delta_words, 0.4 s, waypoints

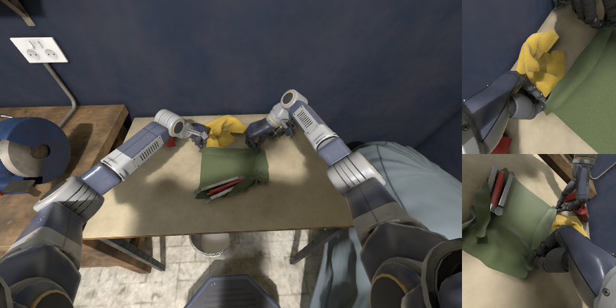R 99 571 510, 0 100 -1, -100 0 -3, 0, tips 13 42 125, 24 45 124, 4 52 126, -12 47 122, -28 49 109. L -123 573 524, 0 100 0, -42 0 -91, 0, tips 15 -43 124, 21 -55 127, 4 -45 124, -12 -47 122, -27 -49 109. Base. Head -3 50. Camera 1402, 0 77 64, 100 0 0

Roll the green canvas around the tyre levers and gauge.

R down 9 away 7 tipaway 0t505523490i496491496m500491495r500501500l500500500 L down 7 away 5 tipaway 0t503478490i499516493m500503498r500500500l500499500 B500500500
